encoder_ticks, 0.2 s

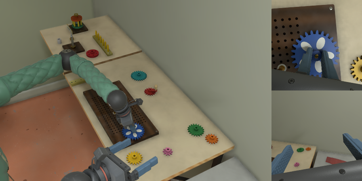R joints 45 60 0 134 -119 65 16, 651 -360 424, 93 37 -7, 37 -90 25, 110. L joints 83 37 -78 113 -112 91 66, 761 56 47, 35 -5 -94, -14 -99 0, 20. Torso joints 533. Base. Camera 475 -867 1121, 23 72 -65, 95 -30 1
2563,2734,2044,3571,688,2789,2233,110,2989,2467,1155,3337,773,3079,2799,20,533,0,0,2048

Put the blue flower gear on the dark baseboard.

2563,2734,2044,3571,688,2789,2233,110,2986,2467,1154,3339,769,3076,2801,0,533,0,0,2048
